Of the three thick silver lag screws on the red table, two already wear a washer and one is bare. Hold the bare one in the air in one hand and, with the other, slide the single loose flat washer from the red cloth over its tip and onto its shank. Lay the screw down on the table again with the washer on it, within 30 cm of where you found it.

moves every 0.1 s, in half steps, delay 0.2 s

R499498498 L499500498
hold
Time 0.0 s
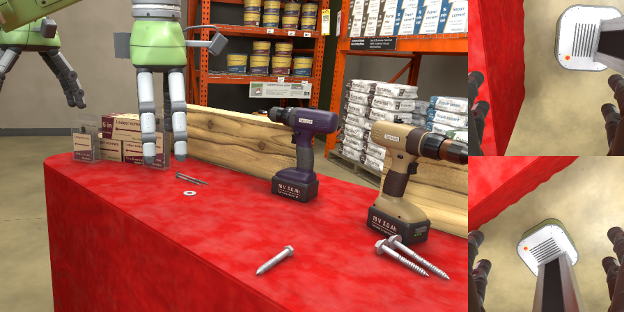C515 R475529378502600504525504403126t518426647i518574647m482574647r482426647e413494336 L412526419503600496432499427126t518574647i518426647m482426647r482574647e339486404

hold
R497500500
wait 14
R500500500 L500498503t500499500i500501500m500501500r500499500
R510500505500496500500t500506500i500494500m500494500r500506500 L512500514503508497500t500494500i500506500m500506500r500494500
R520500512500492500500t500512500i500489500m500489500r500511500e518490511 L523502527507518496500t500488500i500512500m500512500r500488500
R533500520500488497500t500511500i500489500m500489500r500511500e524484516 L539502543512526495500t500489500i500512500m500512500r500488500
R539502524500488497500t500509499i500489499m500489499r500511499e530486519 L548502553513530494500t500491500i500511500m500511500r500489500
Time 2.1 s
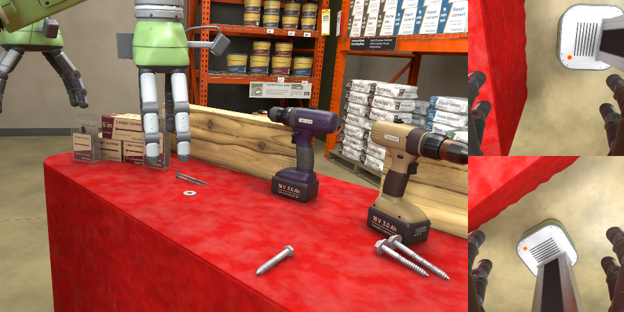C515 R476529379502600504526504403126t518427647i518572647m482572647r482428647e414494337 L413526421504600497430500428126t518572647i518428647m482428647r482572647e340486405

R543502526502486499500t500506500i500489500m500489500r500511500e538494526 L551504556516532494500t500494500i500511500m500511500r500489500
R543502526502486499500t500505500i500489500m500489500r500511500e539496524 L551504556516534494500t500495500i500511500m500511500r500489500
R542502525500486497500t500505500i500488500m500488500r500512500 L551502556516534494500t500495500i500511500m500511500r500489500
R541500523500484497500t500507500i500489498m500489498r500511498 L551500556516534494500t500493500i500511498m500511498r500489498
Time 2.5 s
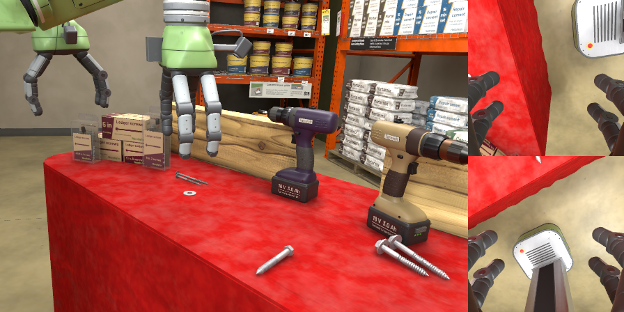C515 R485530384502600505535503407098t518442647i518556647m482556647r482444647e421491341 L424527433507600506415509448098t518558647i518445647m482445647r482555647e348486407

R539500524500484497500t500508500i500489494m500489494r500511494 L550502555517532496500t500492499i500511493m500511493r500489493
R541502526502486496500t500508500i500488488m500488488r500512488 L550502555520532496500t500491499i500512488m500512488r500488488
R541500526502486496500t500509498i500488486m500488486r500512486 L551502556519532497500t500491498i500512486m500512486r500488486
R541500523502486499500t500509494i500496493m500496493r500504493 L549502558519532497500t500491494i500504493m500504493r500496493
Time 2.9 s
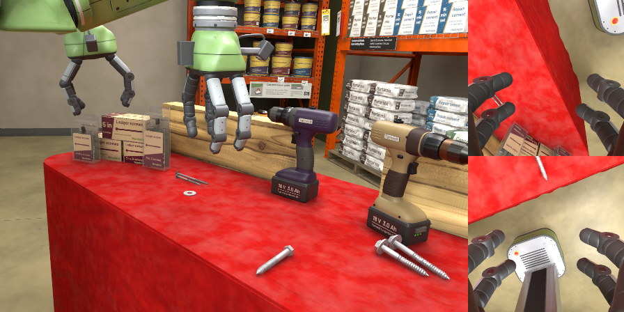C515 R494531390503600505546503411075t518450647i518541643m482541643r482459643e429490346 L436528445512598515406516471075t518550646i518459643m482459643r482541643e357487410

R542500525502486499500t500509491i500496495m500496495r500504495 L549504558520532499500t500491491i500504495m500504495r500496495
R542502525500486497500t500509488 L550504555520532499500t500490488
R542502525500486497500t500510492i500497499m500497499r500503499 L551502556521532500500t500490494i500503499m500503499r500497499
R539500524500484497500t500511499i500489495m500489495r500511495 L550502555520532502500t500490500i500512495m500512495r500488495e539492522
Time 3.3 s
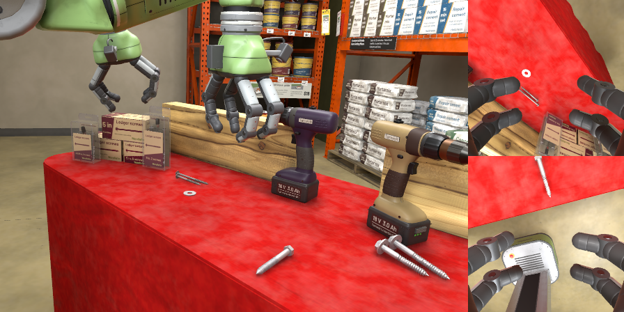C515 R503531395503600506554503416055t518462640i518532632m482532632r482468632e437488351 L447529457517595524402519496054t518538639i518468632m482468632r482532632e365487414

R539500524502484496500t500499500i500500499m500500499r500500499 L550502555521532503500t500502500i500500499m500500499r500500499e538486520
R539500524502486496500t500499497 L550504555521532503500t500501496i500499500m500499500r500501500
R542500525500486497500t500498496 L551504556521530503500i500494502m500494502r500506502
R542500525500486497500 L549502558521530503500i500497501m500497501
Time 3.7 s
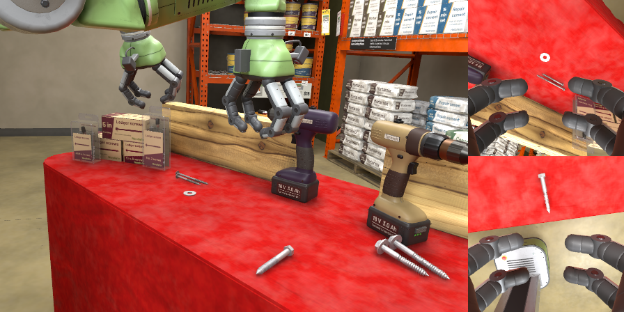C515 R513532400504600506564502423041t518469635i518527629m482527629r482473629e445486356 L458530470522592533403515521041t518531635i518474629m482474629r482526629e373485418

R541500526500486497500t500501498 L549502558522530505500
R539500524500486497500t500500499 L547504555522530505500t500500499
R533500520500488497500 L542502546520524504500
R525500513500490497500 L530502535515518503500
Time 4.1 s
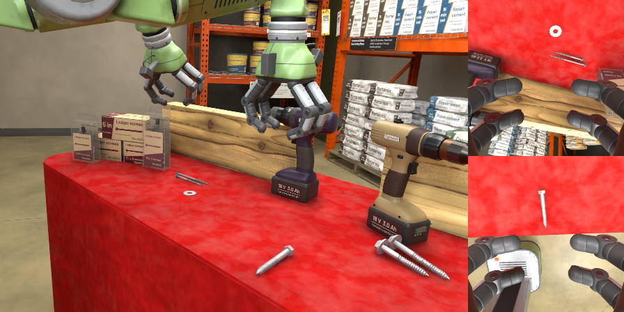C515 R521533405505600506570501429046t518469631i518531630m482531630r482469630e453483361 L468531481526588540409508541046t518531631i518470631m482470631r482531631e382483423

R512498508 L516498518508510501500
R501496502502498499500 L501498504504504499500
hold
hold
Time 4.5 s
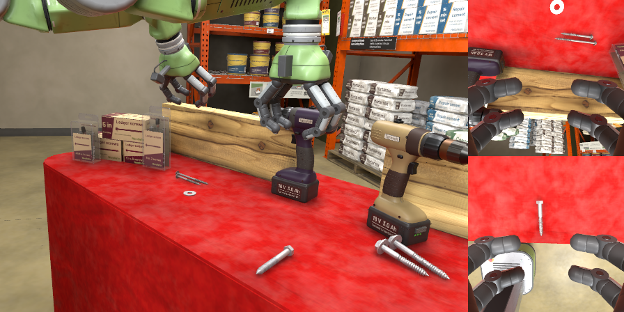C515 R527533409505600506575500434046t518469631i518531630m482531630r482469630e458480364 L476531489529584545416500554046t518531630i518469631m482469631r482531631e387481427

hold
hold
hold
R496498501 L496500501
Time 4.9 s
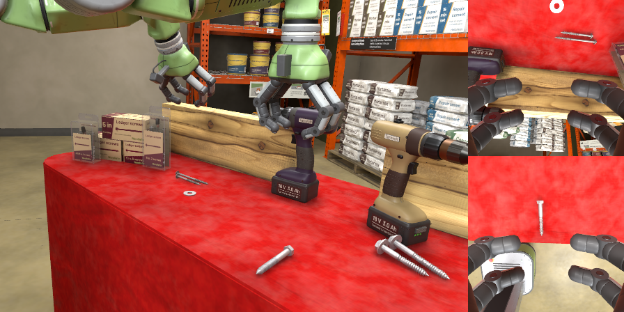C515 R527533408505600507575500434046t518469631i518531630m482531630r482469630e458480364 L475531488530584546416500554046t518531630i518469631m482469631r482531631e387482426

hold
hold
hold
hold
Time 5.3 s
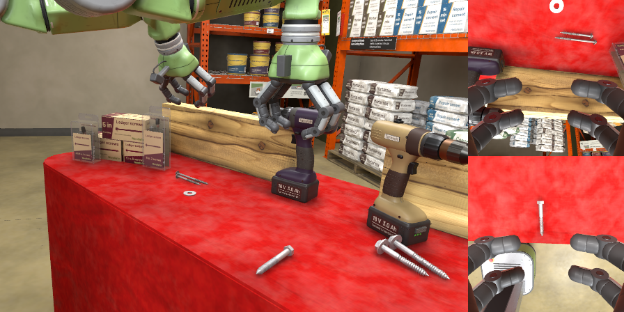C515 R527533409505600507575500434046t518469631i518531630m482531630r482469630e458480364 L475531489530584546416500554046t518531630i518469631m482469631r482531631e387482426

R497500500 L497502500
R497508500e501508502 L497508500e503504503
R497520500e501520502 L497520500e503516503
R497530500e501532502 L497532500e503530503
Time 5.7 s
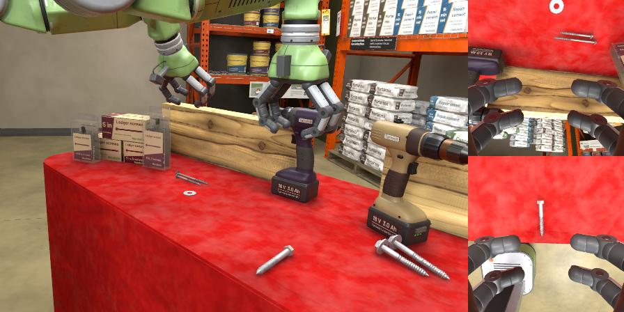C515 R527533409505600507575500434046t518469631i518531630m482531630r482469630e458480364 L475532489529584546416500554046t518531630i518469631m482469631r482531631e387482426

R497540500e501538502 L497542500e503538503
R497546500e501542502 L497546500e503540503
R497546500e501542502 L497544500e503542503
R499540498e501542502 L496540498e503542503
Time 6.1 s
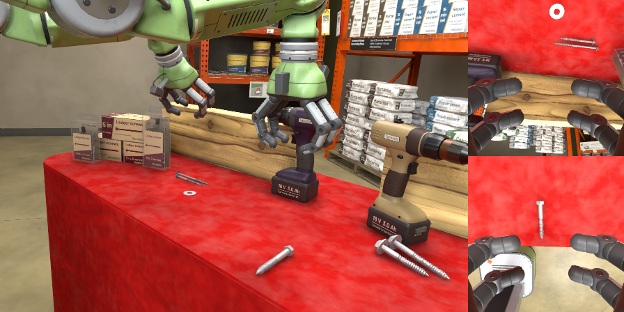C515 R526541409505600507575500434046t518469631i518531630m482531630r482469630e458486364 L475539489529584546416500554046t518531630i518469631m482469631r482531631e387488426

R497538497e501540502 L496538498e503542503
R496538498e501540502 L497540500e503540503
R497542500e501540502 L497542500e504540502
R497540500e503540503 L497540500e503540503
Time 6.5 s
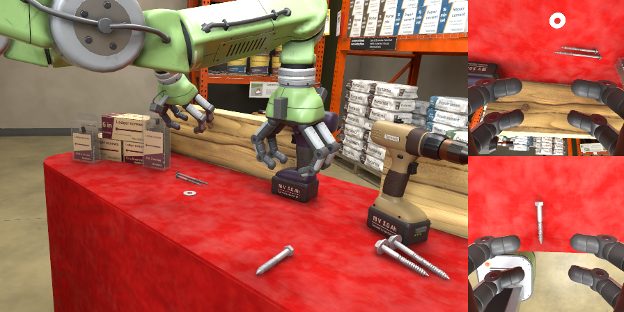C515 R527549409505600507575500434046t518469631i518531630m482531630r482469630e458495364 L475547489529584546416500554046t518531630i518469631m482469631r482531631e387497426

R497538500e503540503 L497540500e503540503
R497536500e501540502 L497538500e503540503
R497540500e501540502 L497540500e503540503
R497538500e501540502 L497538500e504538502
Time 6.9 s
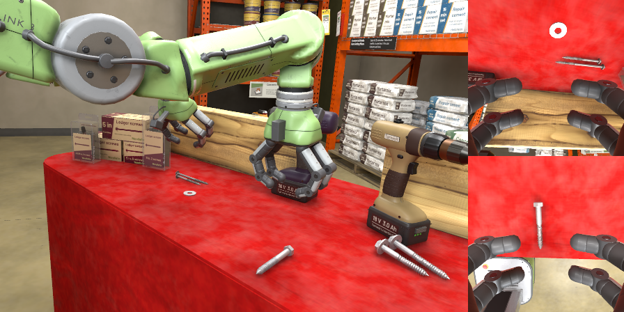C515 R526559409505600507575500434046t518469631i518531630m482531630r482469630e458504364 L475558489529584546416500554046t518531630i518469631m482469631r482531631e387505426

R497538500e501540502 L497538500e504538502
R497538500e501538502 L499538498e503540503
R497538500e501538502 L496540498e503540503
R497536500e501538502 L497536500e503538503
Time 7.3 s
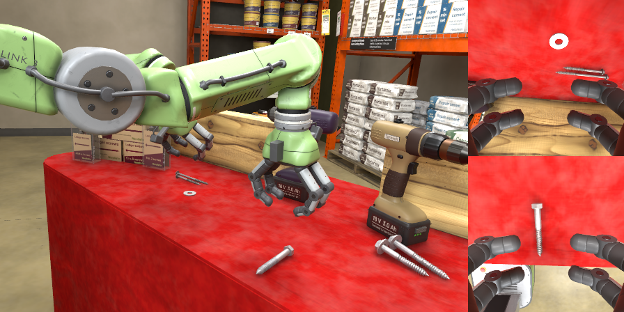C515 R527566409505600507575500434046t518469631i518531630m482531630r482469630e458513364 L475565489530584546416500554046t518531630i518469631m482469631r482531631e387514426

R499536498e501538502 L497536500e503538503
R497536500e501538502 L497536500e504538502
R497536500e501538502 L497536500e503538503
R497532500e501538502 L497534500e503536503
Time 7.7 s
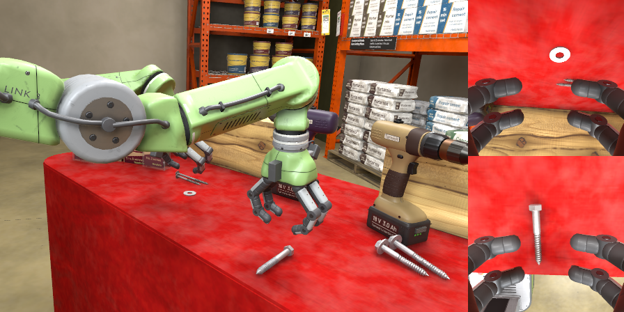C515 R527576409505600507575500434046t518469631i518531630m482531630r482469630e458521364 L475574489529584546416500554046t518531630i518469631m482469631r482531631e387522426

R499526498e503534503 L497526500e504534502
R499514498e503522503 L499514498e504522502
hold
hold
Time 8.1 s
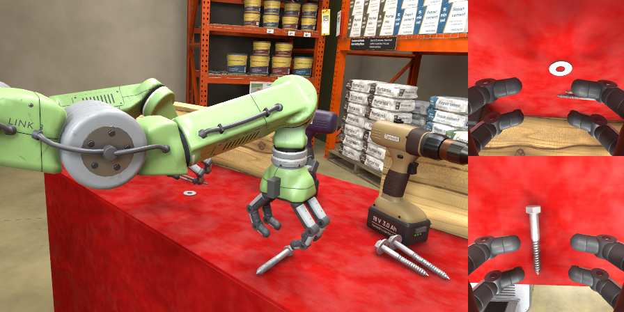C515 R527583409505600507575500434046t518469631i518531630m482531630r482469630e458529364 L475581489529584546416500554046t518531630i518469631m482469631r482531631e387530426

hold
hold
hold
R500520518t500503500i500496500m500496500r500504500 L499516527t500498500i500501500m500501500r500499500
R504540536t500504500i500495500m500495500r500505500 L500532552500502500500t500496499i500505498m500505498r500495498
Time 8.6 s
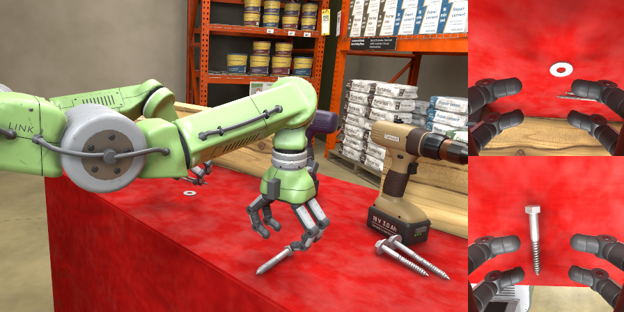C515 R527583409505600507575500434046t518469631i518531630m482531630r482469630e458530364 L475581488530584546416500554046t518531630i518469631m482469631r482531631e387531426

R504550539t500505500 L501542557t500498500i500502500m500502500r500498500
R502548530t500502500i500498500m500498500r500502500 L501546547t500498499i500503499m500503499r500497499
R499540514t500506498i500491497m500491497r500509497 L499542527500500500500t500500501i500499501m500499501r500501501
R497530503t500502500i500498500m500498500r500502500 L497532508
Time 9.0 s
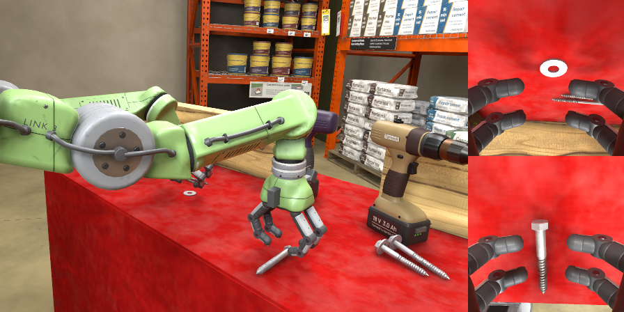C515 R527588413505600506575500434040t518472631i518527630m482527630r482473630e460530367 L476585495529584546416500554041t518528630i518472630m482472630r482528630e389531431

R497516497t500503499i500493498m500493498r500507498 L496516498
Rt500499501i500503502m500503502r500497502
Lt500501500
hold
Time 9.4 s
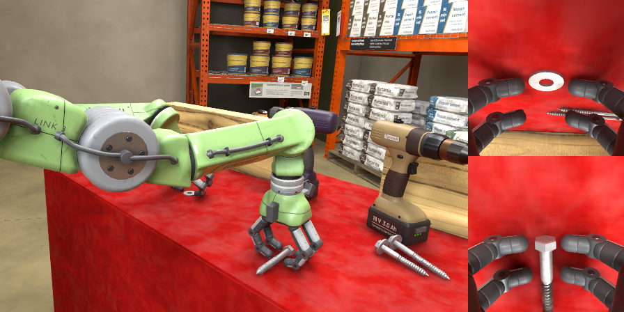C515 R528596416505600506575500434030t518476630i518522629m482522629r482478629e460531368 L476593500529584546416500554040t518528631i518472630m482472631r482528631e391531433

Rt500503500i500497500m500499501r500501501 Lt500497500i500502501m500503500r500497500
Rt500506500i500495500m500496501r500504501 Lt500495500i500504501m500505500r500495500
Rt500506500i500495500 Lr500495500
Rt500504500i500495500m500496501r500504501 Lt500497500i500505500m500505500r500495500
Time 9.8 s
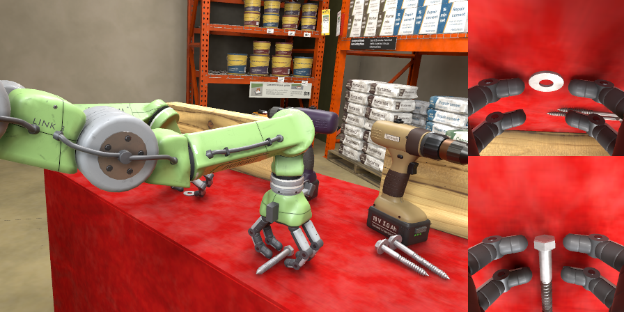C515 R528596416505600507575500434032t518476631i518524631m482523630r482477630e460531368 L476593500530584546416500554040t518528630i518472630m482472631r482528631e391531433

Rt500503500i500495500m500496501r500504501 Lt500498500i500505500m500505500r500495500
Ri500495500m500496501r500504501 Lr500495500
Rt500498500i500500499m500495501r500505501 Lt500498500i500504501m500503500r500497500
Ri500501499m500495500r500505500 Lt500500499i500503499m500504498r500496498
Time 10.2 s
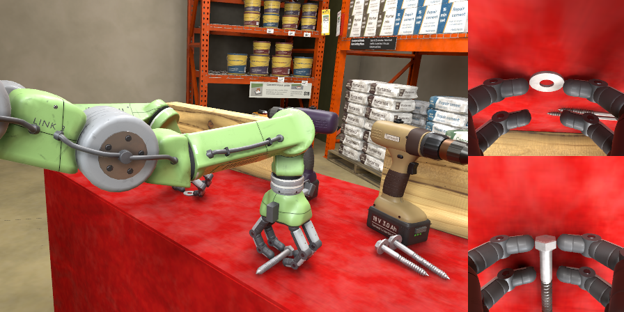C515 R528596416505600507575500434021t518482631i518518631m482518630r482482630e460531368 L476593500530584546416500554031t518523630i518476630m482477631r482523631e391531433

R497502500m500495500r500505500 Lt500494497i500513495m500512494r500488494
Rm500495500r500505500 Lt500488493i500520489m500519489r500481489
Rt500504498i500495498m500496498r500504498 Li500519491m500515492r500485492
Rt500511495i500486493m500487492r500513492 Lt500487495i500519492m500508498r500492498
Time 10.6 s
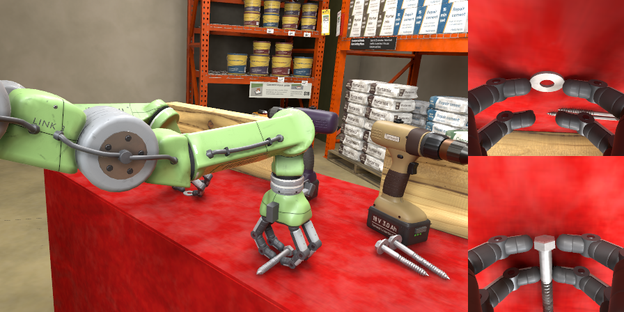C515 R528596416505600507575500434022t518480631i518518630m482513630r482487630e461531368 L476594500530584546416500554029t518523630i518478630m482484629r482516629e391531433

Rt500516491i500478487m500479485r500521485 Lt500490497i500515494m500501502r500499502
Rt500516491i500478486m500478484r500522484 Lt500493498i500512496m500498503r500502503
Ri500479488 Lt500495498i500510497m500496503r500505503
Rm500479486 Lt500496498i500508497m500494502r500506502
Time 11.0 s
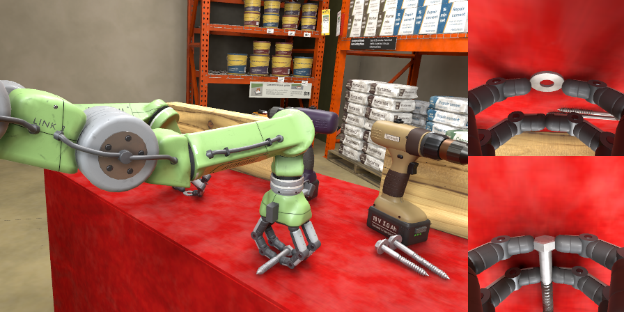C515 R528596416505600507575500434015t518484629i518515628m482511629r482489629e460531368 L476593500529584546416500554028t518522631i518478631m482493625r482506626e391531433

Rt500513493r500521486 Lt500497499i500507498m500494502r500506502
Li500505498m500495502
Lt500498499r500503501
Li500504499m500497501r500503501
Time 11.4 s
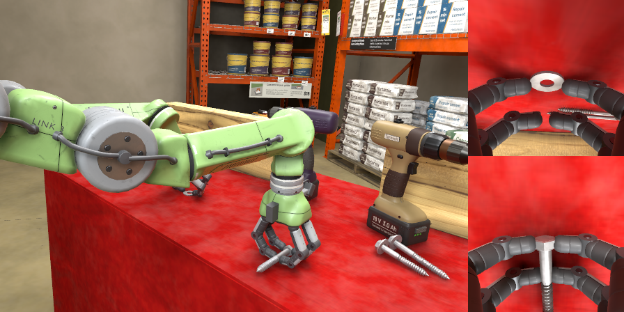C515 R528596416506600507575500434014t518485629i518514628m482510629r482489629e460531368 L476593500529584546416500554028t518522631i518478631m482488628r482512628e391531433

R497496500 L497498500m500498501
R497488500 L497490500t500499500i500503500r500502501
R497480500 L497482500
R499474498 L499476498m500499500
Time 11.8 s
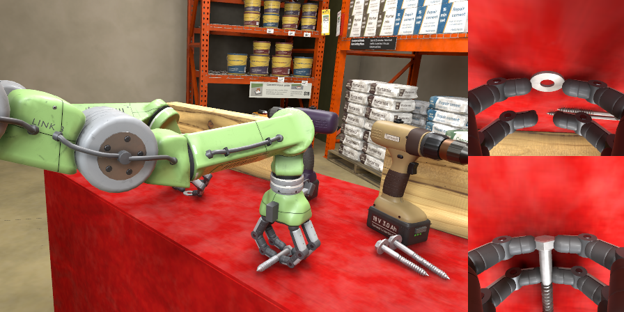C515 R528596416506600507575500434014t518485629i518514628m482510629r482489629e460531368 L476593500529584545416500554028t518522631i518479631m482484630r482515629e391531433

R497470497 L497472497t500497500m500497501r500503501
R499466498 L496468498
R497468500 L497470500t500498500
R497474500 L497476500m500499500
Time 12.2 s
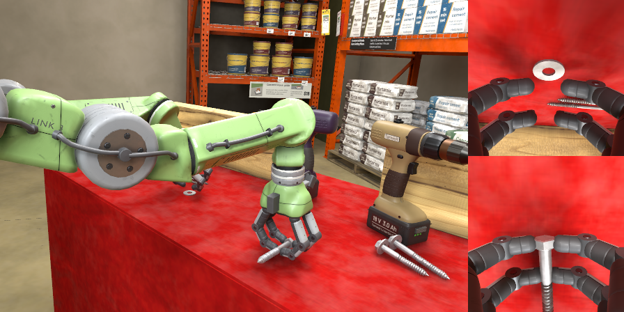C515 R528591416505600507575500434013t518485629i518514629m482510629r482489629e460530368 L476588500529584546416500554023t518520630i518481631m482483630r482517630e390530433

R497484500 L499484498
hold
hold
hold
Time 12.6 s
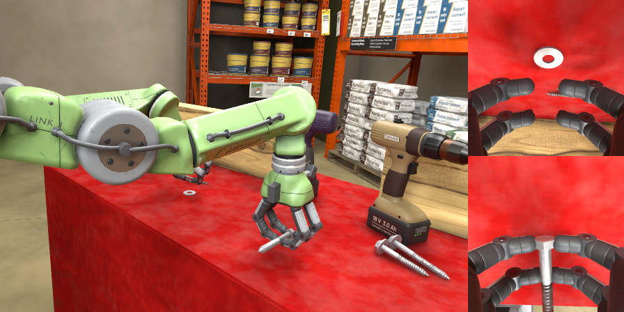C515 R528587416505600507575500434013t518485629i518514629m482510629r482489629e460529368 L476584500529584546416500554022t518519630i518481631m482481631r482519631e390529433

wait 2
Rt500514491i500480487 L497498500
L497496500
hold
L497498500
hold
R496496501500502500500 L496496498499500498500
R486490512498508504500 L490484488499498490500
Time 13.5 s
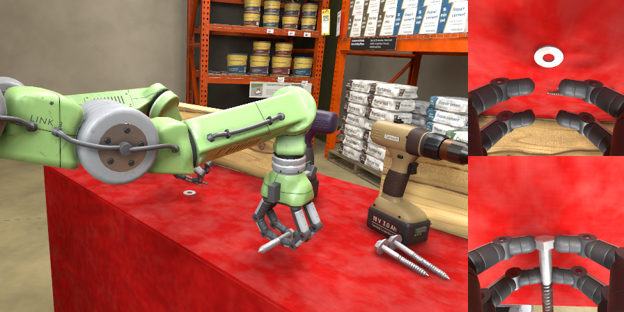C515 R528587416505600507575500434013t518485629i518514629m482510629r482489629e460529368 L476584500529584546416500554022t518519630i518481631m482481631r482519631e390529433

R471482525497514508500 L481468474500496482500
R459472538495520512500 L471452459499496474500
R450466546495526515500 L467440452498494467500
R448464550493528516500 L464436449497494463500
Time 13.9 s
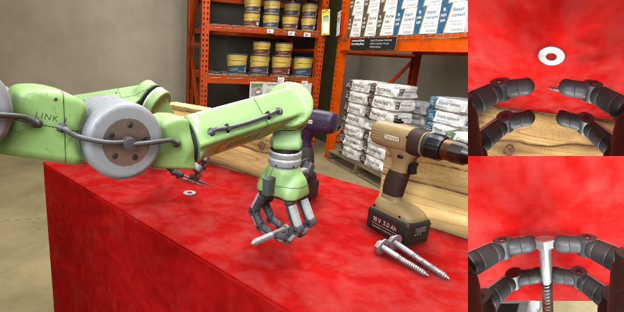C515 R524585419502600505570502429013t518485629i518514629m482510629r482489629e460527370 L474580497536581546415507553022t518519630i518481631m482481631r482519631e386532430

R448466550494528518500 L464436449499494464500
R448466550494528518500 L466436448499494464500
R448468550494528518500 L467436446497494463500
R448468550494528518500 L466436448497494463500
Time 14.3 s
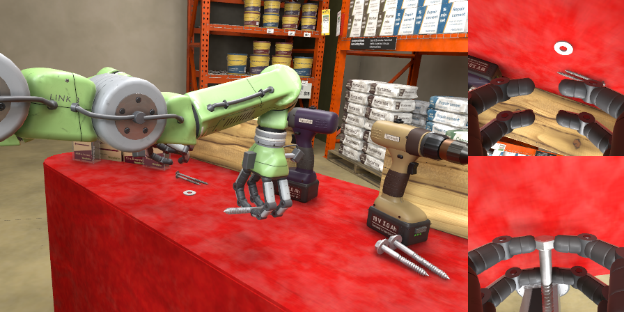C515 R513578430490600501554506416013t518485629i518514629m482510629r482489629e461521377 L467566486553571547418529549022t518519630i518481631m482481631r482519631e370539421

R449466549494528518500 L464436449499494464500
R448466547493528516500 L466438448499494464500
R448466547493528516500 L469438448497494463500e436510465
R448468547494528518500 L469440448497492463500e437506467
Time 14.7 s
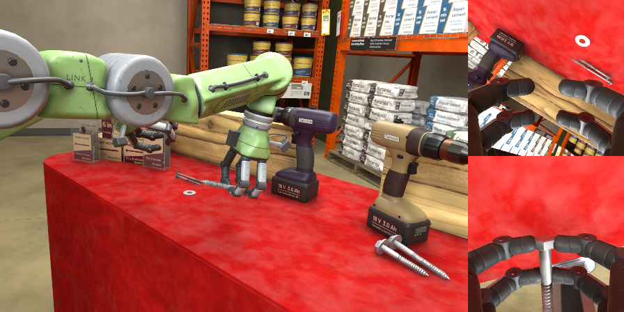C515 R503572441478597500535508407013t518485629i518514629m482510629r482489629e462514385 L461553475567556549426550545022t518519630i518481631m482481631r482519631e356544412

R449466549496528517500 L474444451500492463500
R449466549496528517500 L496466461500494466500
R451468547496526517500 L519488470500496469500
R459476538496522514500 L531506484499498477500
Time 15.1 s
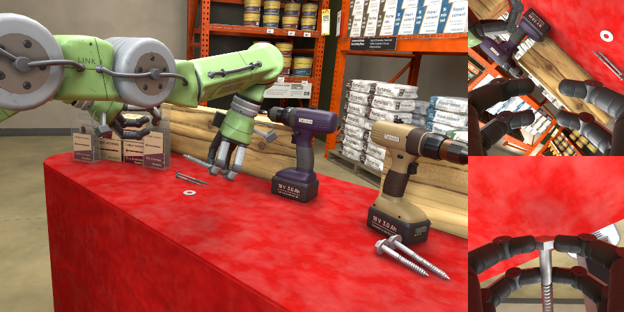C515 R492565451466594501514506401013t518485629i518514629m482510629r482489629e462509392 L455540465577537552440569541022t518519630i518481631m482481631r482519631e342546405

R471482525496516511500 L529514494500498487500
R484488511 L517510498
hold
hold
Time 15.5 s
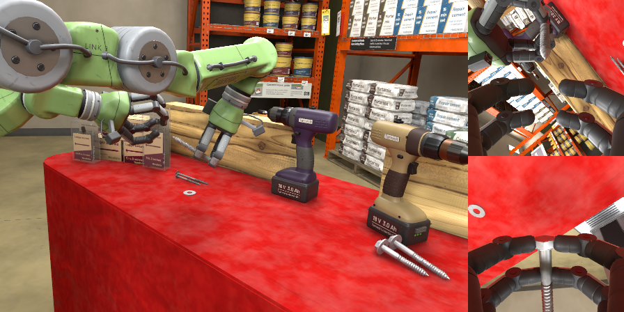C515 R484561459458591503499503400013t518485629i518514629m482510629r482489629e462505396 L461541463580527553449577539022t518519630i518481631m482481631r482519631e341549405

Ri500479487m500480487
hold
hold
R499498496
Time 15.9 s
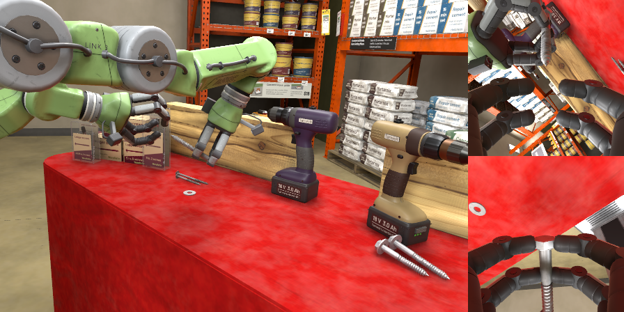C515 R484560459458591504499504400013t518485629i518514629m482510629r482489629e462504396 L461541462580527553449577539022t518519630i518481631m482481631r482519631e342549405

R500496494 L500500497
hold
hold
R497498497
hold
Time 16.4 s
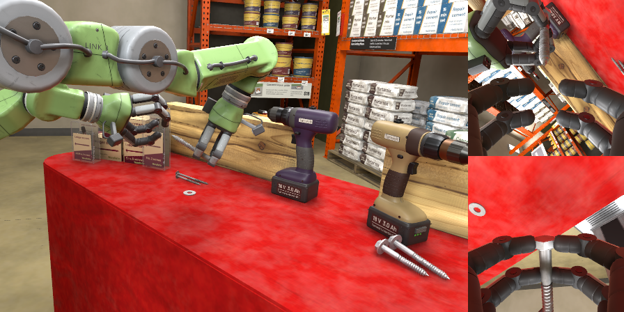C515 R484560459458590504499504400013t518485629i518514629m482510629r482489629e462504396 L462542462580527553449577539022t518519630i518481631m482481631r482519631e342549405

R505496485 L501504504500500503500t500505500i500494500m500494500r500505500
R524494464 L503514513502500511500t500511501i500489500m500489500r500511500
R537492445 L505526522504500520500t500512501i500489500m500489500r500511500
R542490438 L509536529503498529500t500508501i500492500r500508500
R532492451 L513540534503498531500
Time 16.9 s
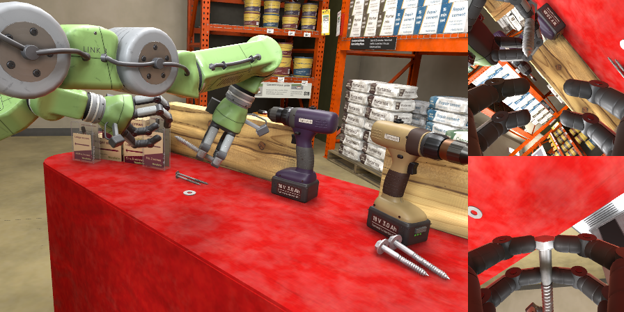C515 R486560456458591504499504400013t518485629i518514629m482510629r482489629e463505394 L462543464579529553446575539031t518524631i518477631m482477631r482523631e343549406

R516496476 L513542536503500534500
R502498493 L511544538503502534500t500500499
R496496498500500500500 L510542539502502533500t500499499
R496496498 L511542538500502534500
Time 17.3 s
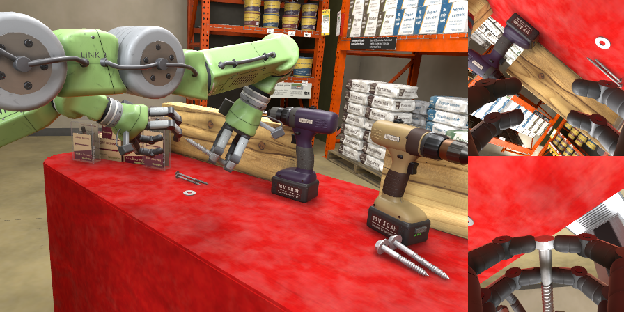C515 R493559446458590504499504400013t518485629i518514629m482510629r482489629e465505389 L465553472570547555429558541047t518532632i518469631m482470631r482531631e351547409

L513542536500502534500
L513542536500504534500
L511542535500504534500
L511542538499506533500
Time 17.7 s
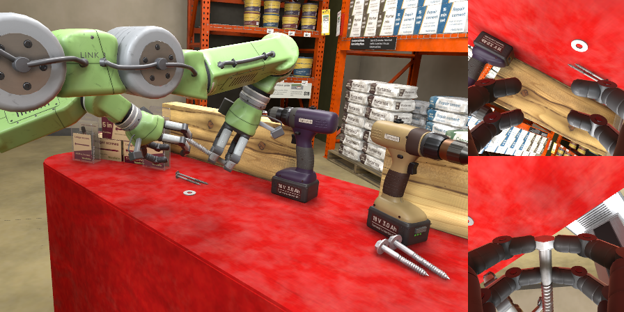C515 R493559446458590504499504400013t518485629i518514629m482510629r482489629e465505389 L468563480558562554418539543046t518531631i518469631m482469631r482531631e362544414

L513542536497506534500
L513542536497506534500
Rt500514490i500479486m500480488r500521487 L513542536496506532500
L510538533496506530500
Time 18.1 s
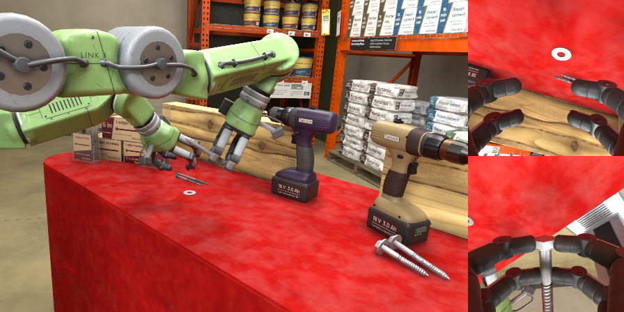C515 R493559446458590504499504400013t518485629i518514629m482510629r482489629e465505389 L470573488543575551413518546046t518531631i518469631m482469631r482531631e373539421

L508530528497506524500
L504520517497504515500
L501508507498502507500
hold
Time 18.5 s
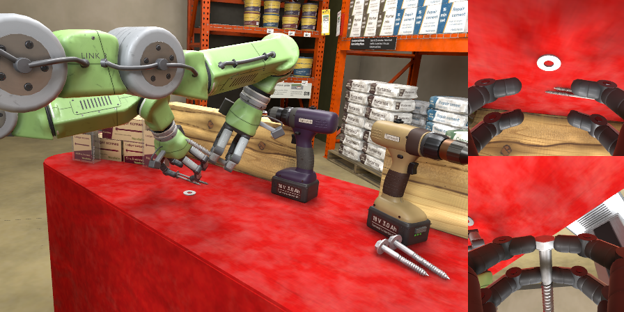C515 R493559446458590504499504400013t518485629i518514629m482511629r482490629e465505389 L472581495529583547413502550046t518531631i518469631m482469631r482531631e385533428

hold
hold
hold
L507516515t500497499i500502499m500502499r500498499
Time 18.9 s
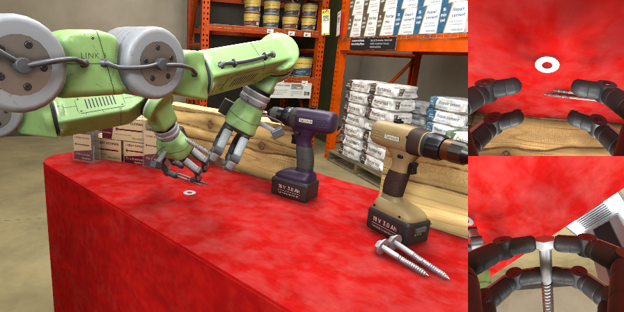C515 R493559446458590504499504400013t518485629i518514629m482511629r482490629e465505389 L472582495528584547414501550046t518531631i518469631m482469631r482531631e387531429

L515532530t500495499i500506498m500506498r500494498
L515540530t500498500i500501500m500501500r500498500
L508542519t500497499i500504499m500504499r500496499
L501536507t500501501i500499501m500499501r500501501
